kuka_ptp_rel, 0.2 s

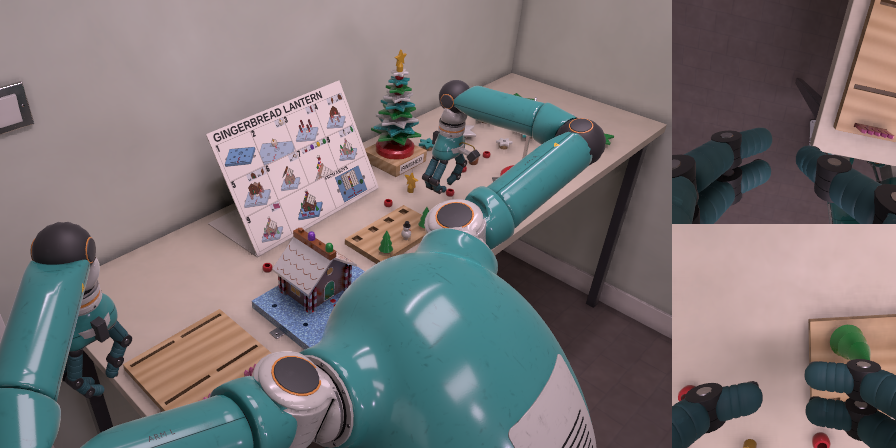R joints 116 138 -89 109 106 -88 -84, 300 -579 102, 0 0 -100, 17 99 0, 24, tips 0 -21 129, 12 20 131, -12 20 130. L joints 133 108 -71 125 -61 103 -39, 372 328 204, 2 -1 -100, 0 -100 1, 15, tips 0 16 145, 12 -16 147, -12 -16 147. Torso joints 331. Base. Camera -289 640 937, 49 -65 -58, -80 -60 0

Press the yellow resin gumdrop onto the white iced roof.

R: PTP_REL {A1 -0.39, A2 -1.31, A3 -3.60, A4 -8.89, A5 -0.18, A6 1.89, A7 -8.35}
R: GRIP(23.5)
L: PTP_REL {A1 0.10, A2 -0.01, A3 0.08, A4 -0.08, A5 0.07, A6 0.13, A7 0.00}
L: GRIP(15.3)
